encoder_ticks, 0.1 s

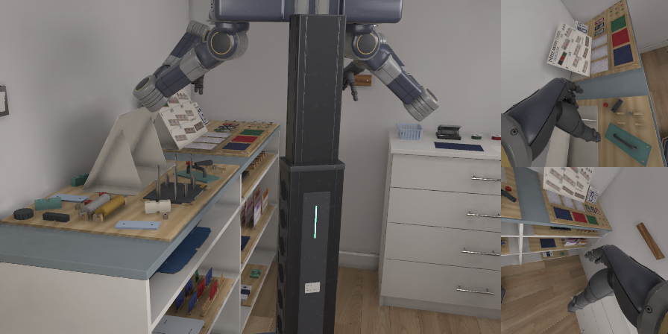R joints 89 51 -66 124 66 -91 -2, 388 -301 299, 0 0 -100, 94 34 0, 96, tips 15 -12 123, 21 106 124, 4 106 125, -13 107 122, -28 104 102. L joints 59 59 -60 116 46 -101 34, 463 257 321, -5 0 -100, -100 -5 5, 65, tips 15 8 124, 16 -101 125, 6 -44 74, -10 -40 66, -21 -39 60. Torso joints 740. Base. Camera -1470 474 569, 94 -21 -27, -21 -98 1
3056,2630,1301,3454,2797,1015,2022,96,15,-12,123,21,106,124,4,106,125,-13,107,122,-28,104,102,2723,2717,1360,3371,2568,901,2440,65,15,8,124,16,-101,125,6,-44,74,-10,-40,66,-21,-39,60,740,0,0,2048

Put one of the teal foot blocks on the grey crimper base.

3056,2630,1301,3454,2797,1015,2022,96,15,-12,123,21,106,124,4,106,125,-13,107,122,-28,104,102,2802,2743,1395,3322,2629,888,2369,49,15,-7,127,16,-85,128,6,-44,72,-10,-41,64,-21,-39,58,740,0,0,2048
